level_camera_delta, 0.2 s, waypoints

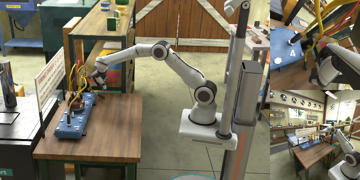R -219 925 1976, 26 95 16, -54 0 84, 16, tips 24 40 155, 24 93 157, 9 62 106, -14 57 94, -30 55 85. Base. Camera 1007, 1 43 90, 100 -2 0

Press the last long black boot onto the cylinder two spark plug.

R499501500501500500499t501500500i501501500m499500500r500500500l500500500 B500500500
